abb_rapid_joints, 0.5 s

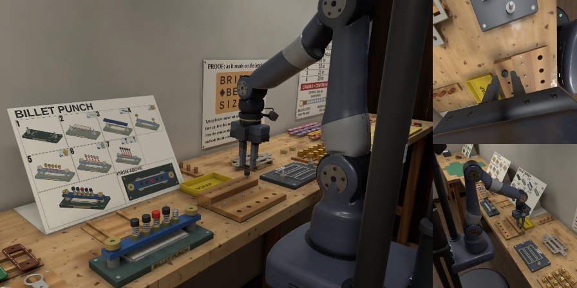R joints 9 13 108 0 59 -99, 382 -48 85, 0 0 -100, -100 0 0, 27. Torso joints 451. Base. Camera -239 779 413, 65 -72 -26, -74 -68 3
MoveAbsJ [8.7,13.0,108.0,0.3,58.9,-99.0], vmax, fine, tool0;
g_MoveTo 27.2;
Set_torso [451.4];
Set_base [0.0,0.0,0.0];

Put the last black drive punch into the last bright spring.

MoveAbsJ [8.5,15.1,109.7,0.3,55.2,-99.4], vmax, fine, tool0;
Set_base [0.0,-0.1,0.0];
